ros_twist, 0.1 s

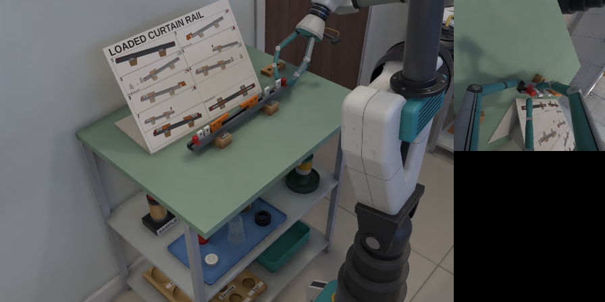R 488 -321 59, 3 70 -71, 9 71 70, 44, tips 0 -38 200, 21 12 199, -21 12 199. Camera -194 716 864, 50 -56 -66, -77 -64 -4

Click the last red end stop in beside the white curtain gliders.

twist: {linear: {x: -0.001, y: 0.009, z: -0.001}, angular: {x: -0.58, y: 0.02, z: 0.09}}
gripper: {position: 0.039}
thumb: {thumb_x: 0.000, thumb_y: 0.050, thumb_z: 0.000}
index: {index_x: 0.000, index_y: 0.000, index_z: 0.000}
middle: {middle_x: 0.000, middle_y: 0.000, middle_z: 0.000}
